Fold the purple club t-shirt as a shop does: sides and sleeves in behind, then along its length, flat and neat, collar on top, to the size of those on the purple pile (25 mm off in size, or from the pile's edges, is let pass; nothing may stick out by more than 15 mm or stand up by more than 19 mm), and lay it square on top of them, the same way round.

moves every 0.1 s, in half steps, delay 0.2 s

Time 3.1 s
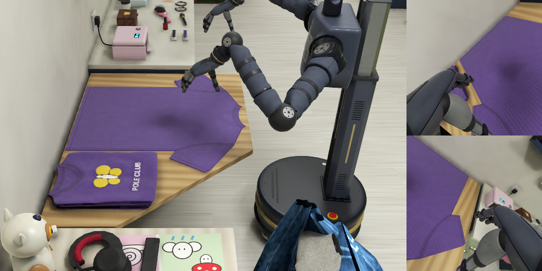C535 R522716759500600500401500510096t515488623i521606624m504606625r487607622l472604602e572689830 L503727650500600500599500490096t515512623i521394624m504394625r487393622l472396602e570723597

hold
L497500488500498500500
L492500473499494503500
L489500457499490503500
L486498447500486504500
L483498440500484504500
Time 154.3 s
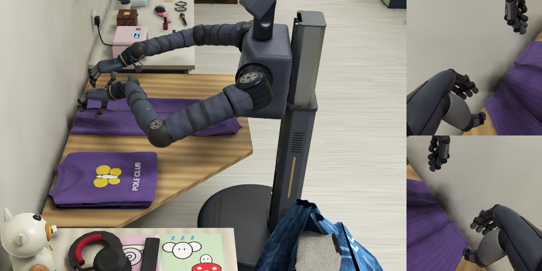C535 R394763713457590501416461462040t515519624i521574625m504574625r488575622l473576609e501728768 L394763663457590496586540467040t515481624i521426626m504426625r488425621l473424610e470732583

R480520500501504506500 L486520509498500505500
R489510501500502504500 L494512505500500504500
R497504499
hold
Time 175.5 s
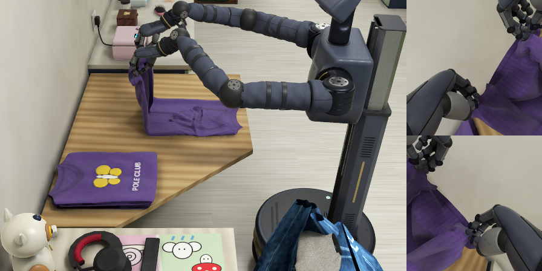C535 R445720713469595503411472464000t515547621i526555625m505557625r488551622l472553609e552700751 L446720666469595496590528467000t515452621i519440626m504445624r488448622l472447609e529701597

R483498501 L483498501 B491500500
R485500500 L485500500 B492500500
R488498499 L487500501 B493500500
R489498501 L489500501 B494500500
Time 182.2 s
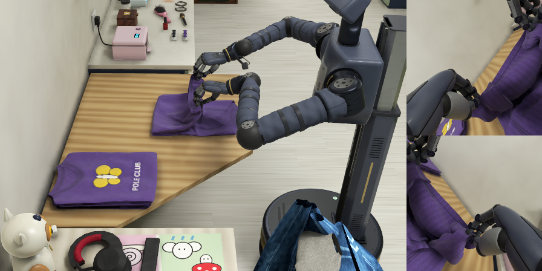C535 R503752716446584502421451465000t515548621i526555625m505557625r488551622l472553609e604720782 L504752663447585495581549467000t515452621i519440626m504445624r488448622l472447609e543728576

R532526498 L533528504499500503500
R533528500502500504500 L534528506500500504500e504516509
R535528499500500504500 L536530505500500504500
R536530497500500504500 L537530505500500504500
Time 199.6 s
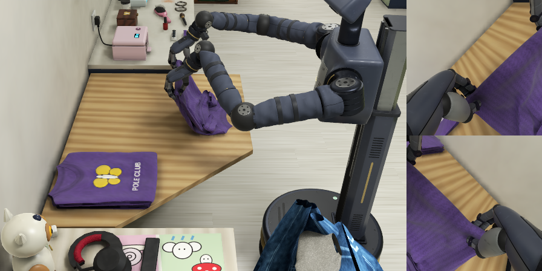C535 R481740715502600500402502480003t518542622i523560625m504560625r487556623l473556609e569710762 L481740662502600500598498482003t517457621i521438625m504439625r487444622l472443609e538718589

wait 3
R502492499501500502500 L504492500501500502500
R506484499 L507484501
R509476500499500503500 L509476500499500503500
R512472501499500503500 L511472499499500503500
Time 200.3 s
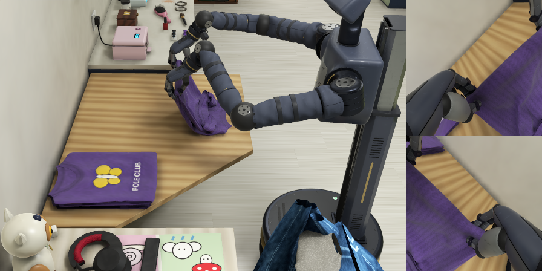C535 R481739715502600500402502480003t518542622i523560625m504560625r487556623l473556609e570710763 L481739662501600500598499482003t517457621i521438626m504439625r487444622l472443609e538718589

R512468501500500504500 L511468499500500504500
R513464500 L513464499e496476495
R515458500500500504500 L515458500500500504500
R515454500 L515454500500500504500
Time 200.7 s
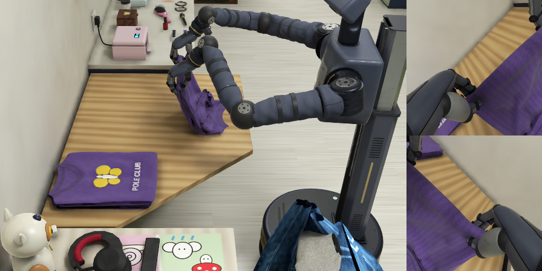C535 R483733715499600500402499480003t518542622i523560625m504560625r487556623l473556609e571708764 L483733662499600500598501482003t517457621i521438626m504439625r487444622l472443609e538714588

R516452501500500504500 L516452501500500504500
R513450500500500504500 L516448501500500504500
R513446500500500504500 L515446500500500504500e496460497
R515446500500498504500 L513446500500500504500e498450490
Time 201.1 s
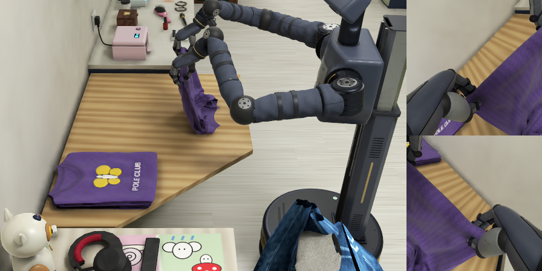C535 R486723715496600500402496480003t518542622i523560625m504560625r487556623l473556609e572704766 L486723662496600500598504482003t517457621i521438626m504439625r487444622l472443609e537709588

R515444500501500506500e505474506 L513446499500500504500e496456497
R513444500501500506500t502529485 L513444500500500504500m501511495r500501499e501464502
R512446501500500504500 L512444501501500506500e500464504
R511448499500500504500i497479492 L512448501501500506500e502460499
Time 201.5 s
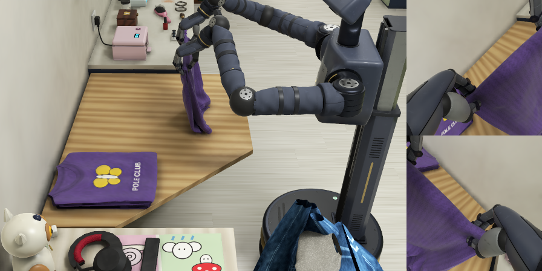C535 R489711715491600500402492480003t518542622i523560625m504560625r487556623l473556609e573699767 L489711662492600500598508482003t517456621i521438626m504439625r487444622l472443609e536700588

R508450498500500504500 L509450500500500504500e504452498
R508452498500500504500 L508452498500500504500e505458496
R509456500500500504500t502530484r501497499 L508456498500500504500
R507458501i496479491m500489496l500499500 L509460500
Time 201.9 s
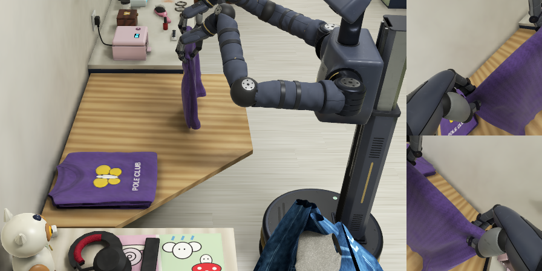C535 R491700715488599500403488479003t518542623i523560626m504560625r487556623l473556609e573695766 L491700662488599500598512482003t517456621i521438626m505439625r487444622l472443609e537691587

R504466500499500503500 L505466502499500503500e505470502
R504470500i498478491 L503470501500500504500e507464492
R504476500501500502500r500497499 L503474496e506470495
R504478498 L504480498
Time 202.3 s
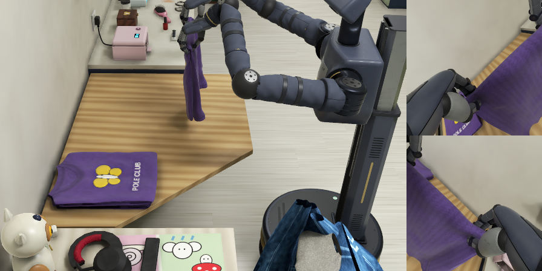C535 R492692715486599499403486480003t516542622i518561626m504559625r488556623l473555609e573691765 L492692662485599500597514482003t517456621i521438626m505439625r487444622l472443609e538684587

R502488499501500502500 L502490499
hold
hold
hold
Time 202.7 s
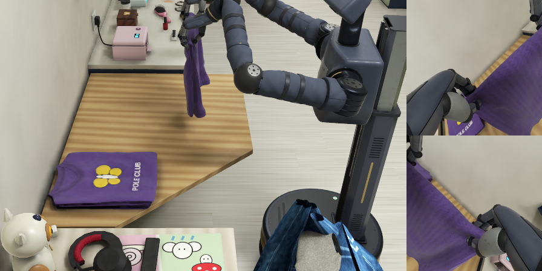C535 R493688715484599500403485479003t518542623i522560626m503559625r487555623l473555609e572690765 L493689662485599500597515482003t517456621i521438626m505439625r487444622l472443609e539682587

hold
hold
hold
hold
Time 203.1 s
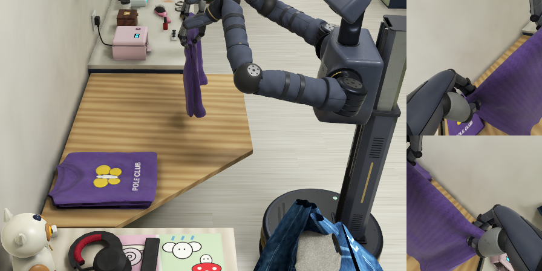C535 R493688715484599500403485479003t518542623i522560626m503559625r487555623l473555609e572690765 L493689662485599500597515482003t517456621i521438626m505439625r487444622l472443609e539682587

hold
hold
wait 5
B501500505
B503500515
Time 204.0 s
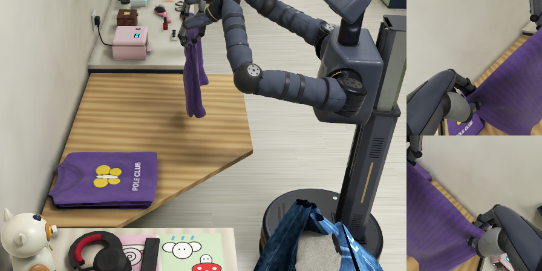C535 R493688715484599500403485479003t518542623i522560626m503559625r487555623l473555609e572690765 L493689662485599500597515482003t517456621i521438626m505439625r487444622l472443609e539682587

B505500527
R497500495 L497500495 B507500537
B508500546
B510501555
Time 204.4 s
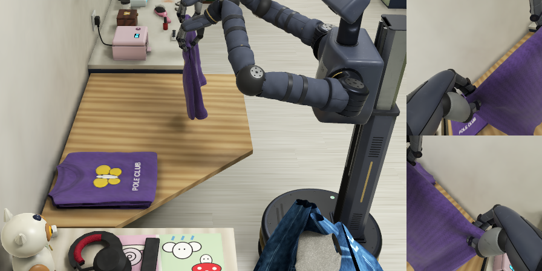C535 R486688705484599499405485473003t518542623i522560626m503559625r487555623l473555609e562690760 L490689652485599499598515489003t517456621i521438626m505439625r487444622l472443609e541682580

L501498497 B512501563
R498500496 B513501568
R498500496 L500500496 B514501573
L503500496501498502500 B514501577
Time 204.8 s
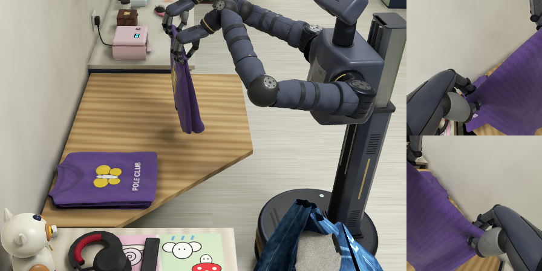C535 R474688675485599496412485456003t518542623i522560626m503559625r487555623l473555609e538690743 L487689624485599496599515507003t517456621i521438626m505439625r487444622l472443609e551682563

B515501579
R504498498 L502498499 B515501579
B515501578
B514501576
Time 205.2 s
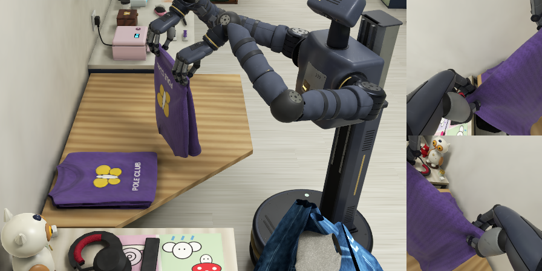C535 R466688634486599493425485436002t519542623i522560626m504559625r487555622l473555609e512690716 L491689587486599493594516531003t516456621i521438626m505439625r487444622l472443609e567682543

B513501572
B512501566
Rr500498499 B511501560
B510501552
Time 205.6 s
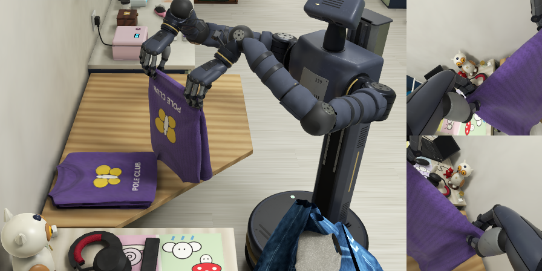C535 R467689596488599490440485421002t519543623i522561626m504559625r487554622l473555609e495690686 L502689556488599490585516551003t516456621i521438626m505439625r487444622l472443609e586682530

R499498503 B508501543
Ri498477490 L500498504 B506501533
R500498504 B505500522
R501498506 L500498504 B503500512
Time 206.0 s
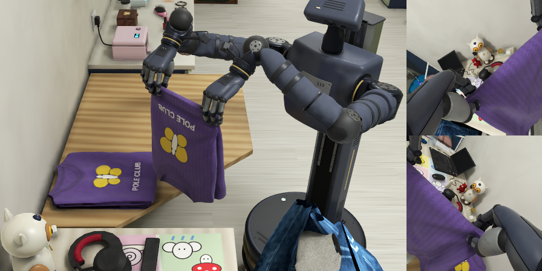C535 R472689573490599489452485414002t519543623i522561626m504558625r487554622l473555609e487690666 L512689538489599489577515562003t515456621i521438626m505439625r487444622l472443609e599682524

L497500504499500498500 B502500500
B507500487
R499498503 B515500472
R494502501 L496502500 B522500458
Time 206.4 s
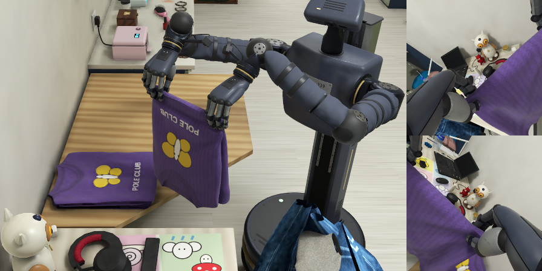C535 R472688572490599488452485414002t519543623i521560626m504558625r487554622l473555609e486690664 L512688537490599488577515562003t515456621i521438626m505439625r487444622l472443609e598682522

R492504502 L493504499500502500500 B528499446
L495500503 B534498436
B538498429
B540497426
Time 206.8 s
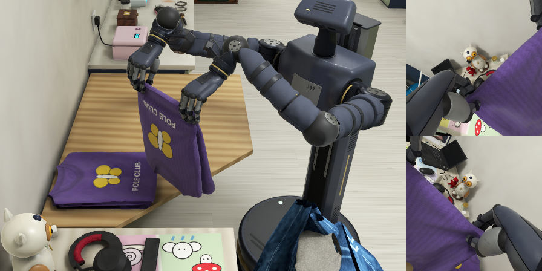C535 R454688587488599490440485422002t519543623i521561626m504558625r487554622l473555609e482690677 L488689546488599490586516549003t516456621i521438626m505439625r487444622l472443609e571682519

R498500501t501530484 B540497424
L501500502 B539497427
B537498432
Rm501490495l500499500 B534498440
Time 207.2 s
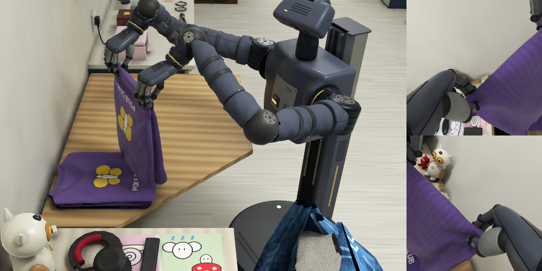C535 R432689615486599493424485437002t519543623i521561626m504558625r487554622l473555609e480690696 L457689567486599493594515529003t516456621i521438626m505439625r487444622l472443609e532682523

B528498449
R504498498 B521499461
B514499476
R507496497 L507496497 B506499490
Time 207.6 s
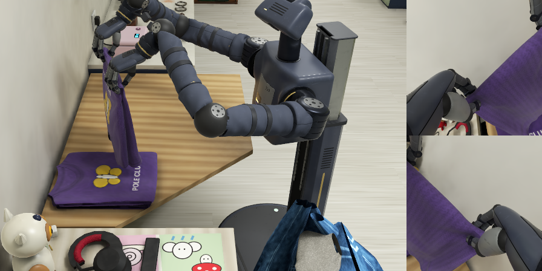C535 R420689637486599495415485450002t519543623i522561626m504559625r487554622l473554609e481690709 L437689586485599495598515514003t517456621i521438626m505439625r487444622l472443609e505682530

R504496494 L506496493
hold
hold
hold
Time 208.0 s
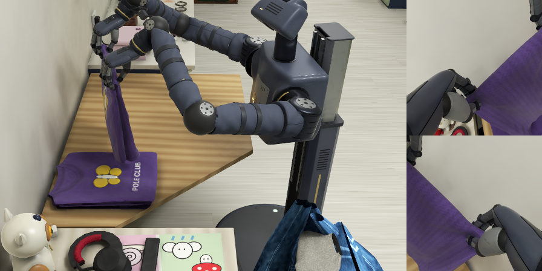C535 R420688639485599495414485451002t519543623i522561626m504559625r487554622l473554609e481690710 L436688588485599495598516512003t517456621i521438626m505439625r487444621l472443609e502682531

hold
hold
hold
B500500500
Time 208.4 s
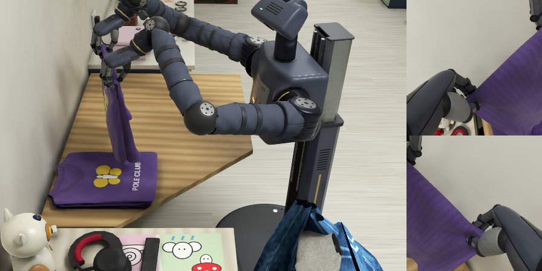C535 R420688639485599495414485451002t519543623i522561626m504559625r487554622l473554609e481690710 L436688588485599495598515512003t517456621i521438626m505439625r487444621l472443609e502682531

hold
hold
hold
hold
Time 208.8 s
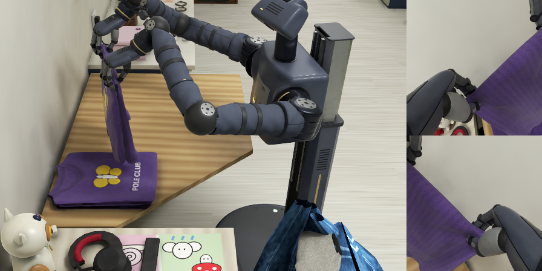C535 R420688639485599495414485451002t519543623i522561626m504559625r487554622l473554609e481690710 L436688588485599495598515512003t517456621i521438626m505439625r487444621l472443609e502682531

hold
hold
hold
hold
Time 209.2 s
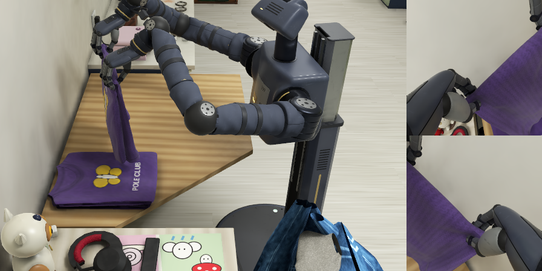C535 R420688639485599495414485451002t519543623i522561626m504559625r487554622l473554609e481690710 L436688588485599495598516512003t517456621i521438626m505439625r487444621l472443609e502682531

hold
hold
R499500498 L498500496
R497500495501502502500 L495500494501502502500
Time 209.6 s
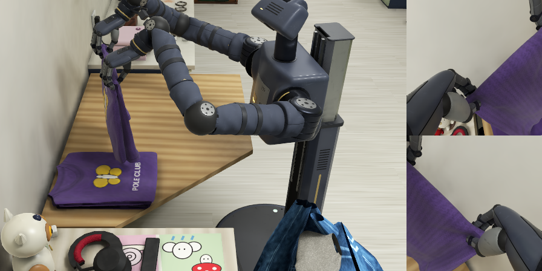C535 R420688639485599495414485451002t519543623i522561626m504559625r487554622l473554609e481690710 L436688588485599495598516512003t517456621i521438626m505439625r487444621l472443609e502682531

R496500491499502503500 L491500491499502503500
R494498487499502503500 L490500487499502503500
R491500486500504504500 L485500483500504504500
R488500484500506504500 L482500480498504505500
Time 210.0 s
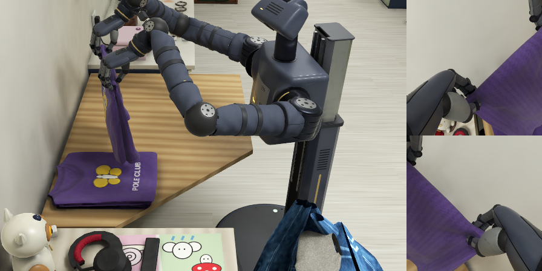C535 R419688637484599495414483452002t519543623i522561626m504559625r487554622l473554609e480690709 L434689586484599495598517511003t517456621i521438626m505439625r487444621l472443609e503683529

R488500479498506505500 L478500477498504505500
R487500477499506507500 L476500476499506507500
R485502476499506507500 L474500472500506509500
R482500475499506507500 L473500471500506509500
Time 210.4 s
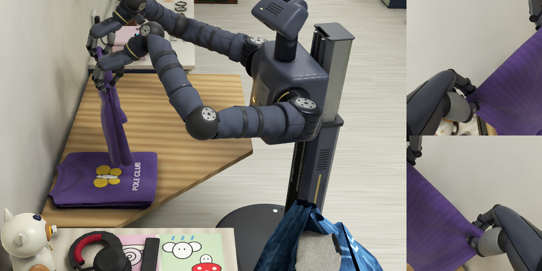C535 R416689633479598495413479456002t519543623i522561626m504559625r487554622l473554609e478690706 L429689582479598495598521507003t517456621i521438626m505439625r487444621l472443609e503685527

R483500473498508510500 L470500468499508507500
R482500471498508510500 L467500467499508507500
R481502469498508510500 L467500467498508510500
R479500470498508510500 L467502467498508510500
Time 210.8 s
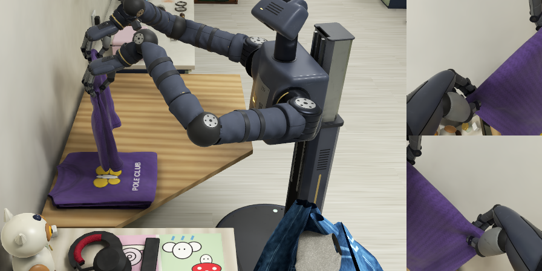C535 R411689627473596495412474461002t519543623i522561626m504559625r487554622l473554609e476690701 L422689575474596496596526502003t517456621i521438626m505439625r487444621l472443609e505687523

R481500469498508510500 L466502465498508510500i499522491
R480500472500508509500 L466500465498508510500
R482502471500508509500 L469500466500508509500
R482500471498508510500 L469502466500506509500
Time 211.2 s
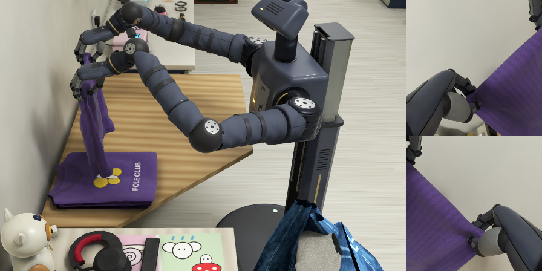C535 R407689620467594496412467466002t519543623i522561626m504559625r487554622l473554609e474690695 L414689568467594496594533495003t517456621i519438626m505439625r487444621l472443609e506690520

R482500471497508508500 L470502468498506510500e506502489
R483500473499508507500 L470500470498506510500e505504491
R485500476499506507500 L474498472500506509500e500504496
R485500478499506507500 L475500474499506507500
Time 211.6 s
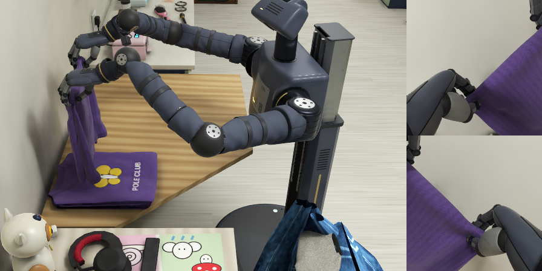C535 R402689614461592497412462472002t519543623i522561626m504559625r487554622l473554609e473690689 L407689561461592497592539490003t517456621i519438626m505439625r487444621l472443609e507692518

R487500482499506507500 L478500477499506507500
R490500483499504507500 L482502480498506505500
R491500485498504505500 L483500482500504504500
R492500488 L487498486500502504500
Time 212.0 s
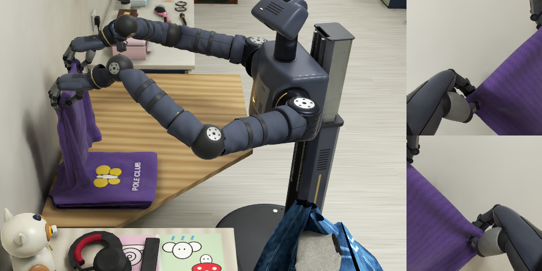C535 R399690610457590498413457476002t518543623i522561626m504559625r487554622l473554609e472690684 L402690556457590498589543485003t517456621i519438626m505439625r487444621l472443609e507693518

R495500494499502503500 L491500491
R497500495 L495500494499502503500
R499500498501502502500 L496498497
R500498500
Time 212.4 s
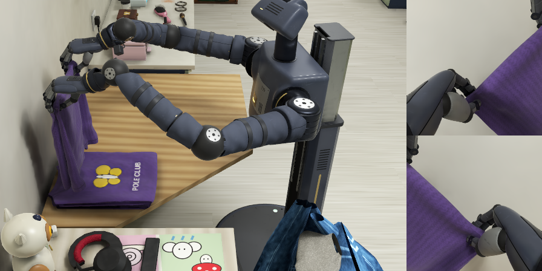C535 R398690608455589498413456478002t518543623i522561626m504559625r487554622l473554609e471690682 L399690553455589498588544484003t517456621i519438626m505439625r487444621l472443609e507694518

hold
hold
hold
hold
hold
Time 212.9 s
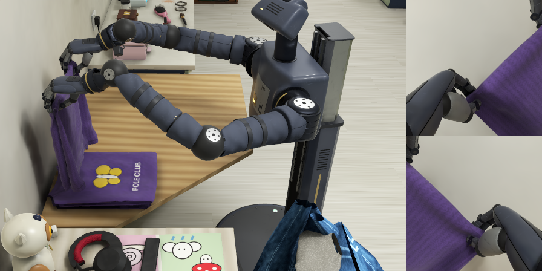C535 R397690607455589499413456478002t518543623i522561626m504559625r487554622l473554609e471690681 L399690553454589499588545484003t517456621i519438626m505439625r487444621l472443609e507694518

R501498502
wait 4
R492498502500500504500 L491500500500500504500
R477500502500500509500e501498502 L476500500500500509500
R452504500500500513500 L453502500500500513500
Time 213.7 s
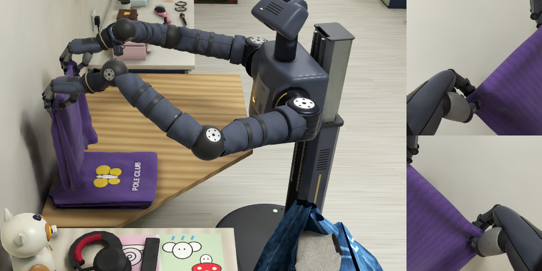C535 R397689608454589499414454478002t518543623i522561626m504559625r487554622l473554609e471690682 L398690553453588499587546484003t517456621i519438626m505439625r487444621l472443609e506694518

R434504500499500516500 L436504499499500516500
R433514498499500516500 L433512498499500516500
R448524498499500516500 L448524498500498515500
R499548498499500512500 L497548499501498513500
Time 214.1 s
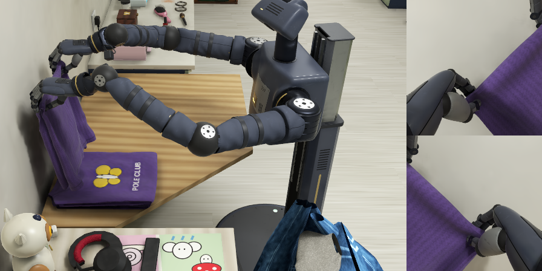C535 R384691608445583498419446478002t518543623i522561626m504559625r487554622l473554609e471692679 L386691553445583498582554483003t517456621i519437626m505439625r487444621l472443609e502695526

R547570502499500507500 L548572500500500509500
R563588502500500504500e505552548 L564588499e547572425
R554594501 L555592501
R550588503 L550586503
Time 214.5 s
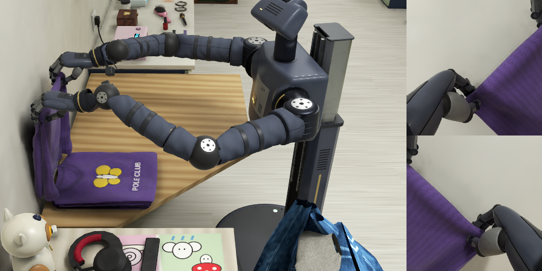C535 R389705607440580498423441478002t519543623i522561626m504559625r487554622l473554609e471701685 L391705553440580498579559484003t517456621i519437626m505439625r487444621l472443609e507707517

R550576503 L552576502
R556562502e508530523 L558564502
R561554503 L563556502
R559550503 L560550501
